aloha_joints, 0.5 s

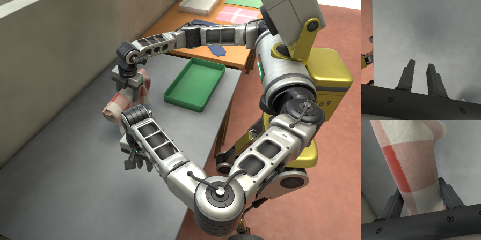R joints 79 14 -73 65 -117 93 -27, 586 -86 938, 20 -6 -98, -94 27 -21, 60. L joints 91 53 -93 104 -90 88 -57, 445 241 940, 0 0 -100, 95 -30 0, 23. Torso joints 404. Base. Camera 290 644 1582, 7 -69 -72, -100 -10 -1
[1.587, 0.931, -1.620, 1.808, -1.576, 1.533, -1.000, 0.21, 1.378, 0.245, -1.277, 1.137, -2.034, 1.617, -0.463, 0.54, 0.404, 0.000, 0.000, 0.000]

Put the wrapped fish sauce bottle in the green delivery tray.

[1.587, 0.932, -1.620, 1.811, -1.577, 1.533, -0.999, 0.21, 1.334, 0.690, -1.195, 1.731, -1.926, 1.754, -0.328, 0.45, 0.405, 0.000, 0.000, 0.000]
